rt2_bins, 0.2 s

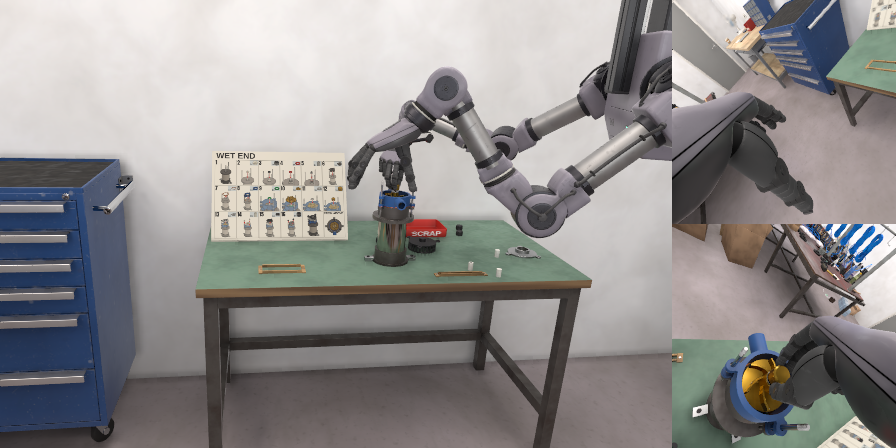R 611 -364 264, 0 0 -100, 34 94 0, 23, tips 15 28 125, 22 66 125, 5 66 126, -11 40 66, -27 37 59. L 590 285 413, 0 0 -100, -100 0 0, 96, tips 15 12 123, 26 -105 124, 5 -106 125, -16 -106 122, -40 -102 103. Base. Camera 493 1326 653, 17 -94 -30, -98 -19 4

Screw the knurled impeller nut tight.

0 128 128 128 128 127 89 242 129 133 126 128 125 128 128 125 127 128 128 126 128 128 126 128 128 128 128 128 128 0 128 128 128 128 128 128 128 128 128 128 128 128 128 128 128 128 128 128
